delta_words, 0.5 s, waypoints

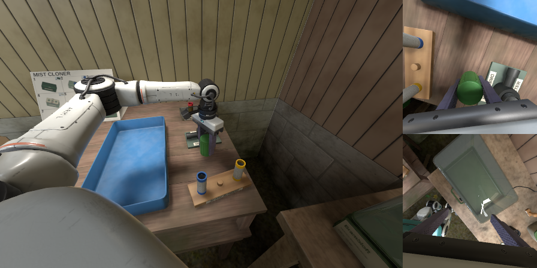R 466 139 -93, 0 100 0, 82 0 -58, 128. L 22 421 436, 0 100 0, -62 0 78, 54. Base. Head 35 38. Camera 1322, 0 62 79, 100 0 0

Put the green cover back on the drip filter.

R right 0 L up 79 away 5 ccw 53 close 10 B500500500
